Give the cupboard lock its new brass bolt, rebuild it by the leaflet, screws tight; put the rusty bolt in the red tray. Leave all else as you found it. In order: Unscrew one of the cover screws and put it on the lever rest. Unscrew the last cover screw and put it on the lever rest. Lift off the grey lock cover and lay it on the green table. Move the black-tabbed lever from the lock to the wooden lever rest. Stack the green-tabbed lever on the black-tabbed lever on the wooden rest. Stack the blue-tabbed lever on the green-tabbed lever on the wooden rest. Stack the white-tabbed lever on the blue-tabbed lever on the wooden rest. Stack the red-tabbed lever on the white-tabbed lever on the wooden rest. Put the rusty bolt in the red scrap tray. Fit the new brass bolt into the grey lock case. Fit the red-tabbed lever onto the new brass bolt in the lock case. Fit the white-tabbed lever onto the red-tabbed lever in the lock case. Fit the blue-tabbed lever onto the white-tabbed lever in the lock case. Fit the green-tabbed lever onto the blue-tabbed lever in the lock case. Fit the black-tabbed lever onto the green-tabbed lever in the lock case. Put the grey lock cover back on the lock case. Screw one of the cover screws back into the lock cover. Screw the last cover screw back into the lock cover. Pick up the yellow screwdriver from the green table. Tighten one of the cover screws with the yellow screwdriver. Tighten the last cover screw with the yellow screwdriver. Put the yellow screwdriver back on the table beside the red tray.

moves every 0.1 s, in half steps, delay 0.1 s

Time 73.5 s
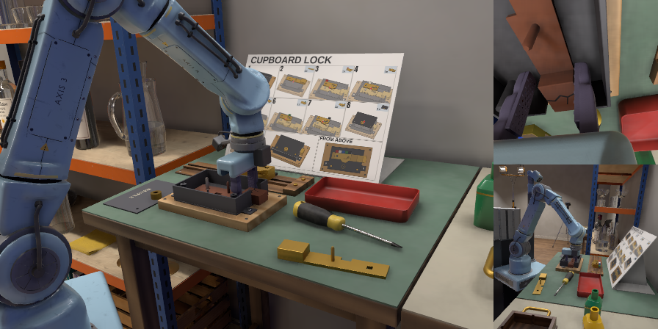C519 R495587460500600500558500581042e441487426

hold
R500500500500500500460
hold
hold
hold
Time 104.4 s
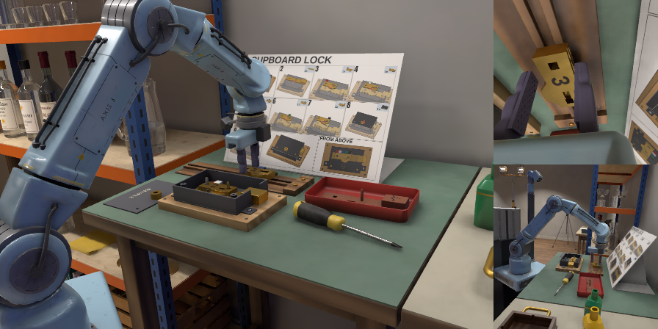C519 R497587503500600500558500582040e455501443

hold
hold
R500498500500500500460
hold
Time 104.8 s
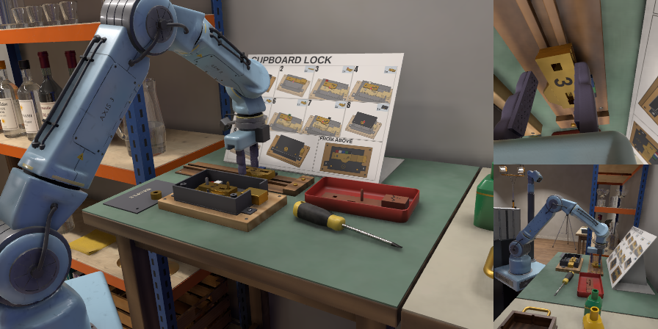C519 R497587502500600500558500582040e455501443

hold
hold
hold
hold
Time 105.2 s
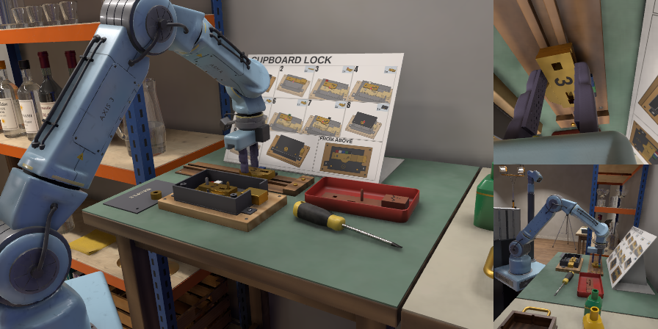C519 R497587502500600500558500582030e455501443

hold
hold
R502482501
R499464497
R482448476
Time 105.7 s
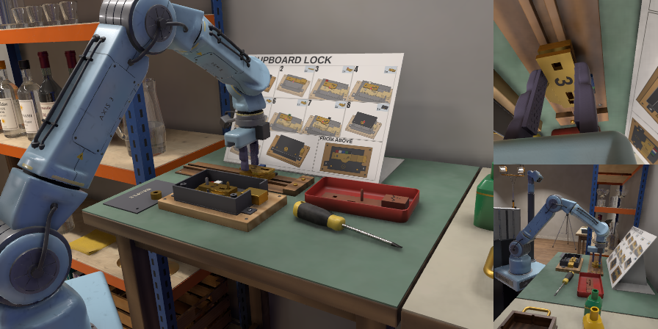C519 R497585503500600500558500582029e455500443

R465446451
R448462425
R436486409
R435498405
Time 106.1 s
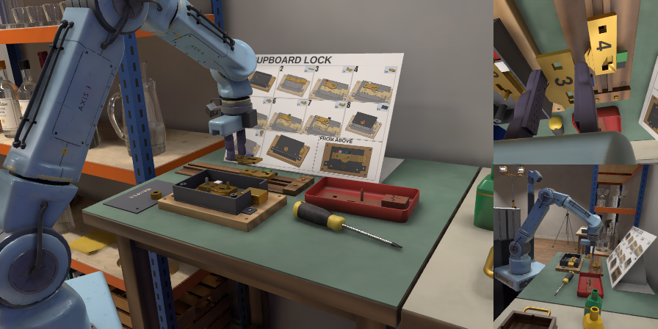C519 R488576490500600500558499582029e446492433

R439502414
R456506438
R472510462
R488508484
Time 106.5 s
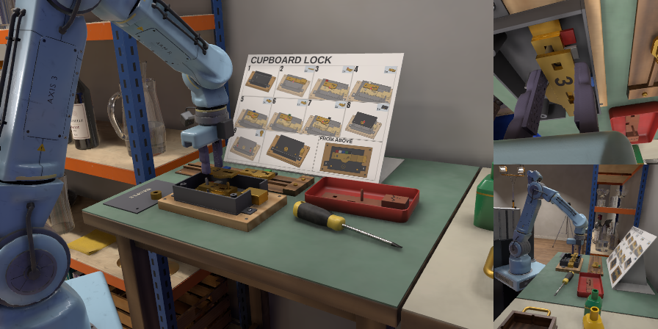C519 R477577474500600500558500582029e435484420

R497502495
hold
R500500500
hold
R498506499500502500500
R498512499
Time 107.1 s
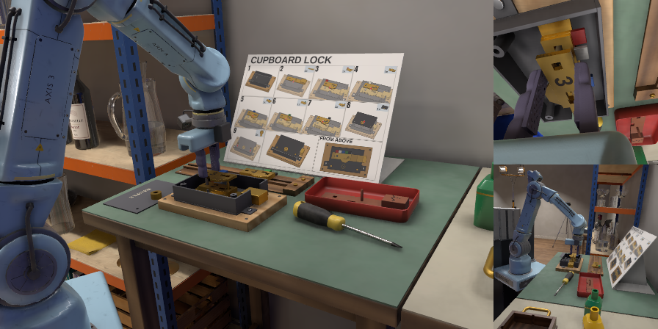C519 R476578473500600500558500582029e434483419

R500518500
R500522500
R500518500
R500512500
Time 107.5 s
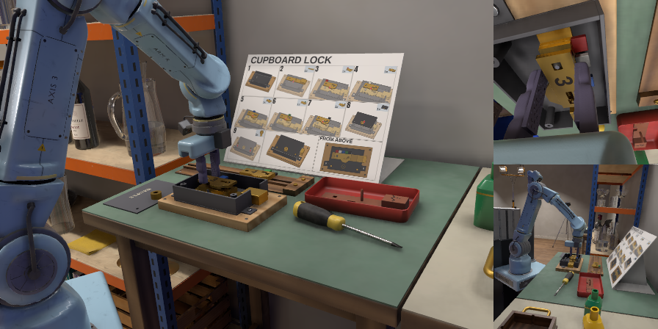C519 R476581473500600500558500581029e435484421

R500508500
hold
R500502500
hold
R500500500
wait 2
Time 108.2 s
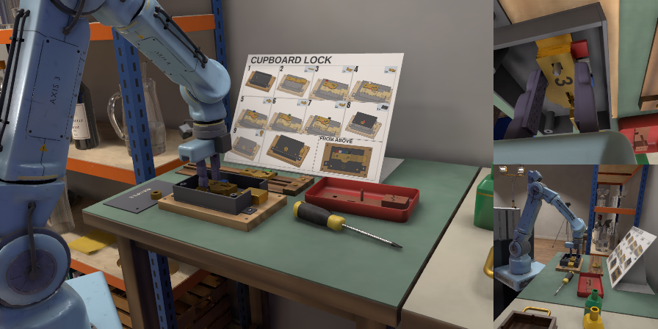C519 R476583473500600500559500581029e436484421

hold
R500500500500500500510
hold
hold
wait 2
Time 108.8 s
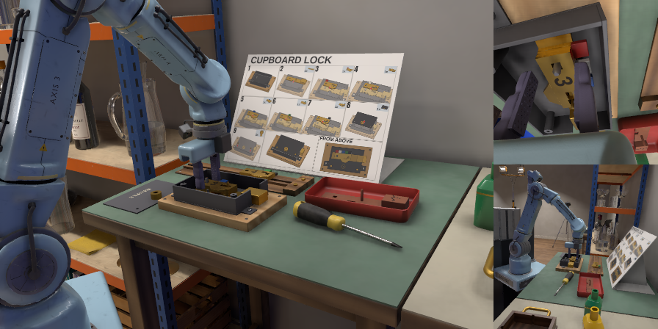C519 R476583473500600500559500581040e436484421

R501488503
R503472505
R519464527
R543468557
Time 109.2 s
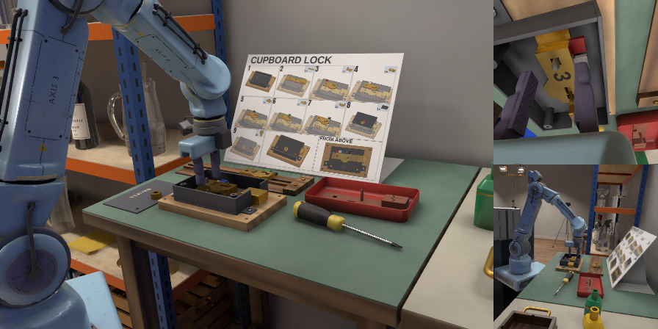C519 R476580473500600500558500581040e435484421

R562480584
R569494597
R569510597
R561522586
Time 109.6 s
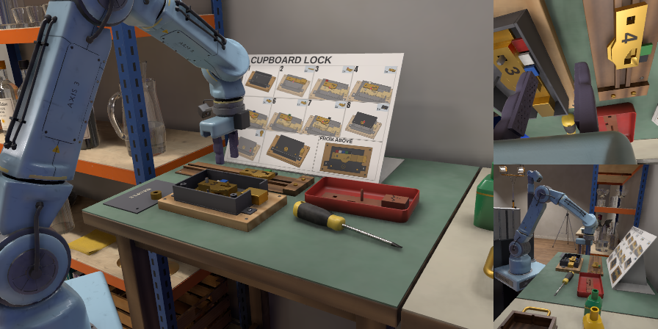C519 R486575487500600500558500581040e444490431

R542532559
R520536529
R506524508
hold
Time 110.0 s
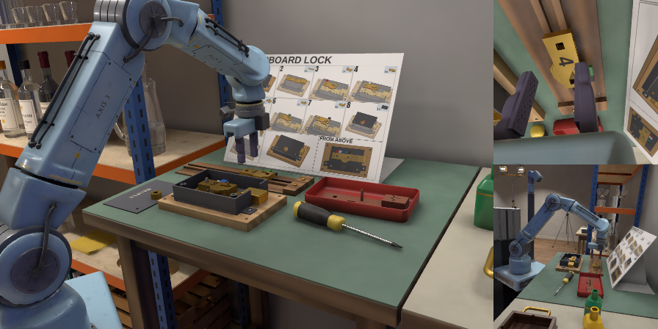C519 R497580503500600499558501581040e453499442

R500502500
hold
R500502500
R500510500500498500500
R500518500
